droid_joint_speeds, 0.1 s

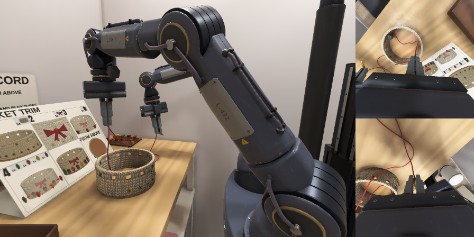R joints -12 29 -7 80 -12 85 -125, 471 -206 138, -20 4 -98, -70 -71 11, 7. L joints -25 42 3 52 -20 95 -17, 543 54 230, 1 -1 -100, 70 72 0, 1. Torso joints 403. Base. Camera 213 520 347, 22 -95 -20, -97 -23 1

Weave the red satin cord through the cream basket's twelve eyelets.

[-0.05, 0.07, -0.01, -0.08, 0.04, 0.04, 0.19, 1.00, 0.00, 0.00, -0.04, 0.47, -0.04, -0.42, 0.18, 1.00, 0.000, 0.000, 0.000, 0.00]
